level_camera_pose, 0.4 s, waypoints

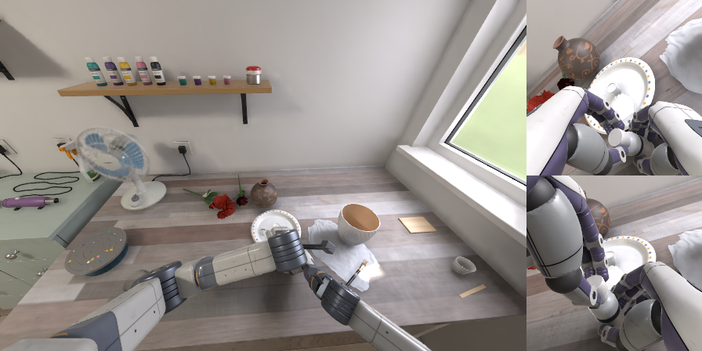R 69 616 301, -74 62 25, 33 1 94, 27, tips 15 25 124, 21 67 126, 4 67 125, -13 59 121, -28 61 109. L 65 556 303, 0 100 -1, 2 -1 -100, 17, tips 15 -30 124, 23 -62 125, 7 -63 125, -10 -43 56, -22 -42 51. Base. Head 4 38. Camera 661, 0 62 79, 100 0 0
R517654325426562525533501594027t500500500i500500500m500500500r500500500l500500500 L516639326500600499502499400017t500500500i500500500m500500500r500500500l500500500 B500500500 E500500

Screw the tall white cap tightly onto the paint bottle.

R517654325425562525533501594012t502523493i499485495m500493497r501499500 L517640326500600499502499400002t501485496i499507498m500508497l501501501
